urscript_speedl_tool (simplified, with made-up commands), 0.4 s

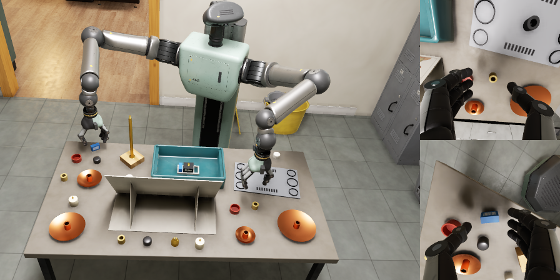R -430 1185 1329, 0 100 0, 82 0 57, 66, tips 0 -44 145, 23 40 146, 0 40 147, -23 40 147. L 295 1122 1068, 0 100 0, 100 0 7, 63, tips 0 41 145, 23 -40 147, 0 -39 147, -23 -40 147. Base. Camera 1245, 6 65 76, 100 -9 0

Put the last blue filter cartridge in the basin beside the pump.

right: speedl(in_tool([-0.003, 0.001, 0.060, 0.00, 0.00, 0.00]), a=5)
right: rq_move(180)
right: set_thumb([0.000, 0.029, 0.000])
right: set_index([0.000, -0.018, 0.000])
right: set_middle([0.000, -0.021, 0.000])
right: set_ring([0.000, -0.017, 0.000])
left: speedl(in_tool([0.000, 0.000, 0.000, 0.00, 0.00, 0.00]), a=5)
left: rq_move(127)
left: set_thumb([0.000, 0.000, 0.000])
left: set_index([0.000, 0.000, 0.000])
left: set_middle([0.000, 0.000, 0.000])
left: set_ring([0.000, 0.000, 0.000])
set_base([0.000, 0.000, 0.000])
